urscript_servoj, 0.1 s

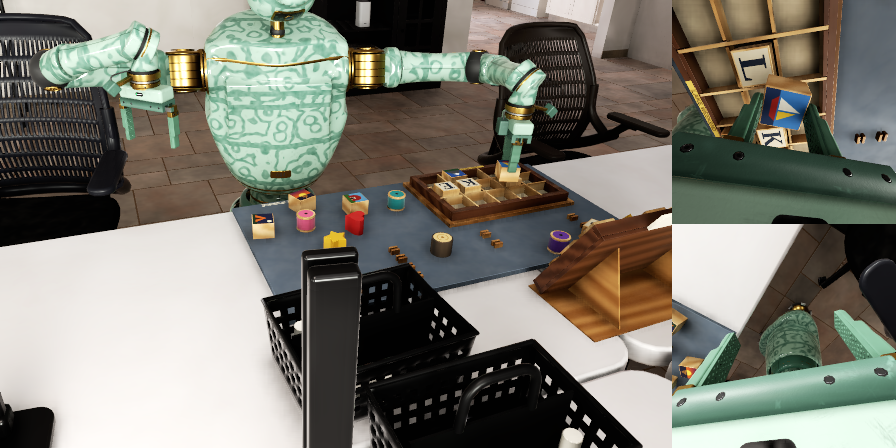R joints 123 74 -77 133 -119 135 -137, 397 -303 195, 1 -1 -100, -51 -86 0, 110. L joints 120 93 -93 100 133 -122 -51, 436 551 114, 0 -1 -100, 99 -15 1, 47. Torso joints 143. Base. Camera 1687 -102 681, -86 15 -49, 16 99 3
servoj([2.1537, 1.2898, -1.3456, 2.3246, -2.0803, 2.3552, -2.3872]) # right
rq_move(0) # right
servoj([2.0997, 1.6279, -1.6166, 1.7373, 2.3208, -2.1211, -0.8831]) # left
rq_move(146) # left
set_torso([0.143])
set_base([0.000, 0.000, 0.0000])

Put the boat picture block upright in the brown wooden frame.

servoj([2.1540, 1.2897, -1.3461, 2.3246, -2.0808, 2.3561, -2.3877]) # right
servoj([2.0619, 1.5947, -1.5987, 1.4951, 2.2663, -2.0915, -0.8755]) # left
rq_move(169) # left
